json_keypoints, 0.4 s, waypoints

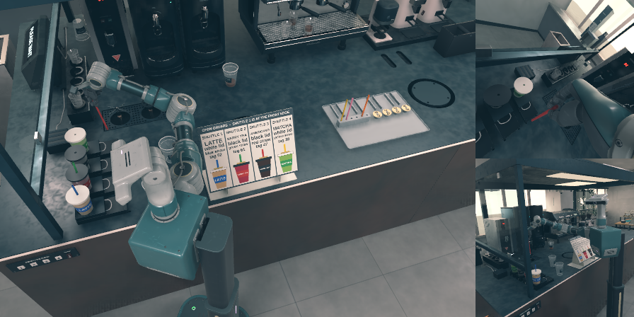R 605 -481 377, 1 1 -100, 88 -47 1, 0, tips 15 39 125, 24 53 126, 7 55 125, -10 40 63, -22 39 57. Base. Camera -306 489 1438, 19 -61 -77, -96 -29 0
{"arm": {"points": [603.8, -481.9, 497.0, 596.5, -476.3, 377.0, 614.1, -485.8, 377.1], "thumb": [14.6, 39.1, 124.6], "index": [24.0, 52.5, 126.1], "middle": [6.6, 54.6, 125.0], "ring": [-9.6, 40.1, 63.4], "little": [-21.6, 39.0, 57.3]}, "base": [0.0, 0.0, 0.000]}

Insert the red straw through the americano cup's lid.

{"arm": {"points": [603.4, -482.9, 496.8, 596.2, -477.1, 376.7, 613.8, -486.6, 376.9], "thumb": [15.6, 42.1, 123.6], "index": [23.8, 50.3, 125.0], "middle": [6.6, 53.5, 124.5], "ring": [-9.6, 41.1, 62.4], "little": [-20.6, 40.0, 56.4]}, "base": [37.2, 35.3, 0.062]}
